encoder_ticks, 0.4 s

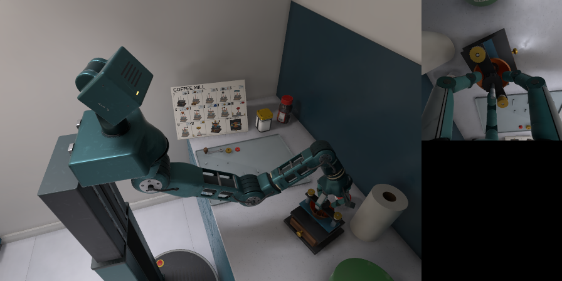R joints 3 56 75 -18 -95 -158, 658 -68 185, -1 0 -100, -84 54 1, 44, tips 0 -30 152, 27 15 152, -26 15 152. Torso joints 701. Base. Camera 180 -501 991, 11 72 -68, 98 -19 -4
2087,2682,2903,1842,965,245,44,0,-30,152,27,15,152,-26,15,152,701,0,0,2048

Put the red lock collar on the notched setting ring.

2087,2701,2905,1841,945,239,46,0,-31,152,27,16,152,-28,15,153,701,0,0,2048
